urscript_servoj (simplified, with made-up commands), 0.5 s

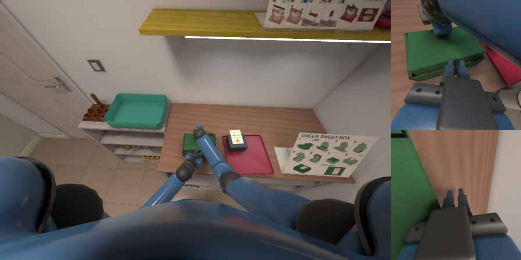R joints -27 20 63 -23 -47 -54, 646 2 916, 66 1 -75, 75 2 66, 14. L joints -38 -19 109 -19 -38 23, 435 -3 970, 75 -33 -57, -41 -91 -2, 14. Torso joints 821. Base. Camera 99 4 1735, 55 3 -83, 5 -100 0
right: servoj([-0.4739, 0.3541, 1.0967, -0.4089, -0.8248, -0.9429])
right: rq_move(216)
left: servoj([-0.6598, -0.3240, 1.9072, -0.3400, -0.6626, 0.3978])
left: rq_move(216)
set_torso([0.821])
set_base([0.000, 0.000, 0.0000])

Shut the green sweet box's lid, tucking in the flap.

right: servoj([-0.4758, 0.3365, 1.1388, -0.4079, -0.8404, -0.9503])
left: servoj([-0.5383, -0.2986, 1.9275, -0.1751, -0.6760, 0.1913])
set_base([0.000, 0.000, -0.0006])
